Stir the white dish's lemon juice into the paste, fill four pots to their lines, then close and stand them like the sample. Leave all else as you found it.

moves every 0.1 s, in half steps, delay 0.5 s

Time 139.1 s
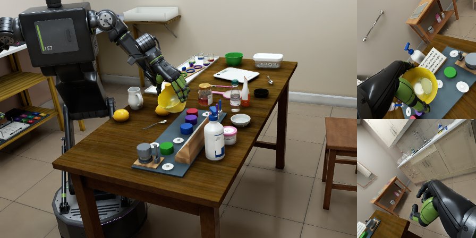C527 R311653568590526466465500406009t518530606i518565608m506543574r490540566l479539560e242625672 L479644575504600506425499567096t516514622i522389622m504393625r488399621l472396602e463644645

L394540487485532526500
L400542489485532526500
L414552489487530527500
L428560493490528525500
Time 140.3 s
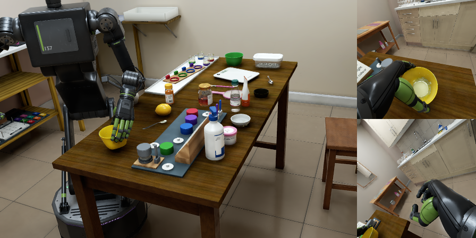C527 R311653568590526466465500406009t518530606i518565608m506543574r490540566l479539560e242625672 L423673568455589491479499598096t516514622i522389622m504393625r488399621l472396602e435660665

hold
hold
hold
hold
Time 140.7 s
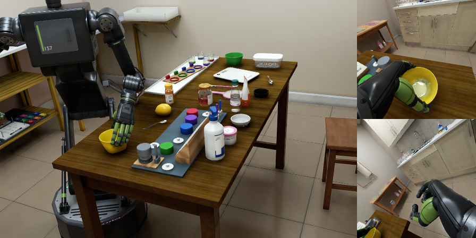C527 R311653568590526466465500406009t518530606i518565608m506543574r490540566l479539560e242625672 L422677568454588492481499598096t516514622i522389622m504393625r488399621l472396602e434660667

hold
Le531490506
Le565480512
Le579472511
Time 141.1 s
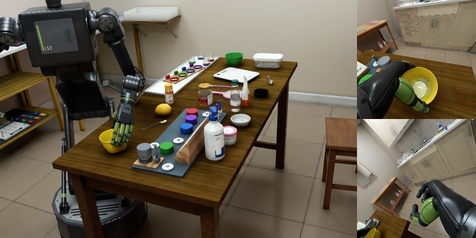C527 R311653568590526466465500406009t518530606i518565608m506543574r490540566l479539560e242625672 L422677568454588492481499598096t516514622i522389622m504393625r488399621l472396602e434660667

Le578468508
L502500501e576462505
L502500501e574458499
Le570456494
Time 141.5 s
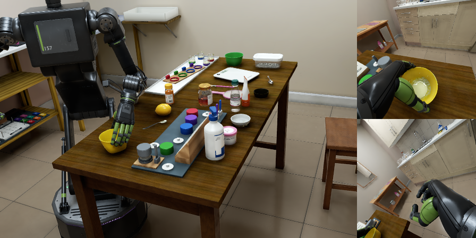C527 R311653568590526466465500406009t518530606i518565608m506543574r490540566l479539560e242625672 L422677568454589492480499598096t516514622i522389622m504393625r488399621l472396602e436659667

Le568454491
Le560456488
hold
Le511490497
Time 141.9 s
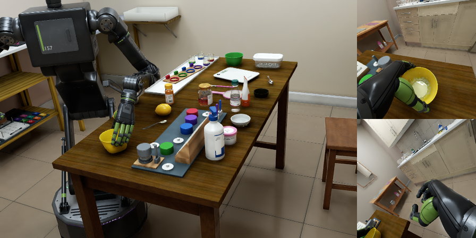C527 R311653568590526466465500406009t518530606i518565608m506543574r490540566l479539560e242625672 L422677568454588492481499598096t516514622i522389622m504393625r488399621l472396602e453652669

hold
hold
hold
hold
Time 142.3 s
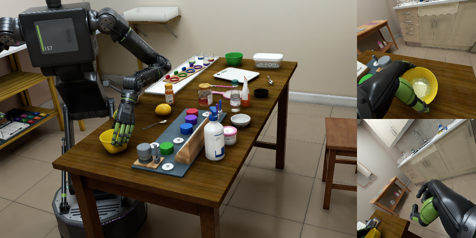C527 R311653568590526466465500406009t518530606i518565608m506543574r490540566l479539560e242625672 L422677568454588492481499598096t516514622i522389622m504393625r488399621l472396602e467643667

hold
hold
hold
hold
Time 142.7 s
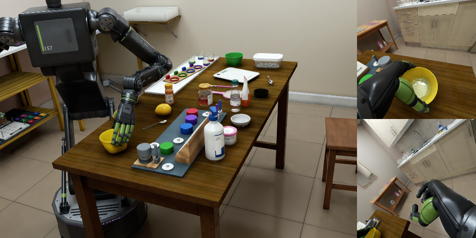C527 R311653568590526466465500406009t518530606i518565608m506543574r490540566l479539560e242625672 L422677568454588492481499598096t516514622i522389622m504393625r488399621l472396602e469642667

hold
L502502501
L502508501
L500510500
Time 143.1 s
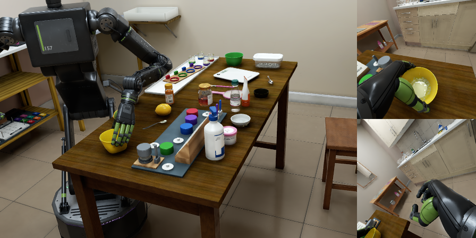C527 R311653568590526466465500406009t518530606i518565608m506543574r490540566l479539560e242625672 L422677568454588492481499598096t516514622i522389622m504393625r488399621l472396602e469642667

L500510500
L500510500
L500498500
hold
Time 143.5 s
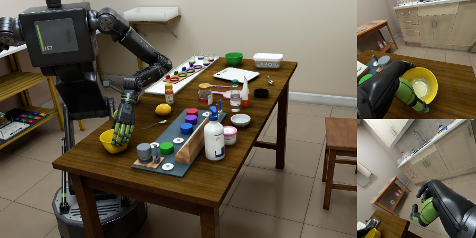C527 R311653568590526466465500406009t518530606i518565608m506543574r490540566l479539560e242625672 L422678568454588492481499598096t516514622i522389622m504393625r488399621l472396602e469642667

hold
Lm500505501
hold
Lt499495501i500505502
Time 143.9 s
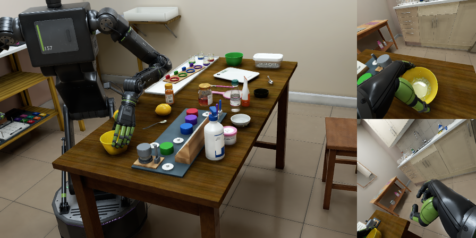C527 R311653568590526466465500406009t518530606i518565608m506543574r490540566l479539560e242625672 L422679568454588491481499598096t517514622i522389622m504393625r488399621l472396602e468642667

hold
hold
hold
hold
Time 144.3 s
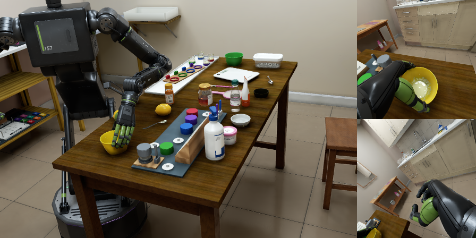C527 R311653568590526466465500406009t518530606i518565608m506543574r490540566l479539560e242625672 L422679568454588492481499598096t517514622i522389622m504393625r488399621l472396602e468642667

hold
hold
Lt499497501i500504502m500504501
Lt500499500i500501500m500501500
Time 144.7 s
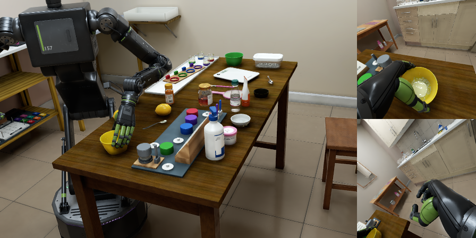C527 R311653568590526466465500406009t518530606i518565608m506543574r490540566l479539560e242625672 L422679568454588492481499598096t517514622i522389622m504393625r488399621l472396602e468642667

Lt500501499i500499499m500499499r500499500l500499499
Lt500503498i500496497m500496498r500496500l500496497
Lt500505497i500493495m500493496r500493499l500493495
Lt499510494i499490492m500489493r500483492l499487490
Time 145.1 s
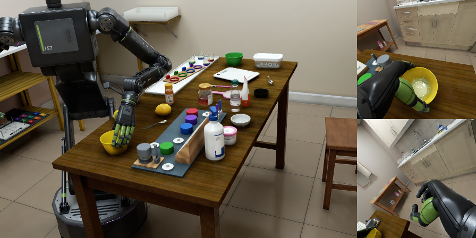C527 R311653568590526466465500406009t518530606i518565608m506543574r490540566l479539560e242625672 L422679568454588492481499598096t517514622i522389622m504393625r488399621l472396602e468642667

Lr500485492
Lt498504498i499496496
Lt499500499i500499499
hold
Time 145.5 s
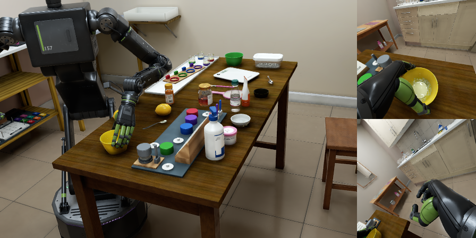C527 R311653568590526466465500406009t518530606i518565608m506543574r490540566l479539560e242625672 L422679568454588492481499598096t517518620i522389622m504390623r488396621l472396602e468642667

hold
hold
Li500501500
hold
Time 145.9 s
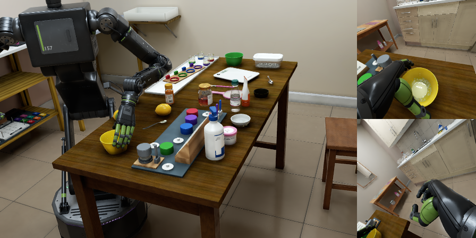C527 R311653568590526466465500406009t518530606i518565608m506543574r490540566l479539560e242625672 L422679568454588492481499598096t515526615i521380615m504381617r488380614l472386595e468642667

L501500498
Ll500498498
hold
L502500501
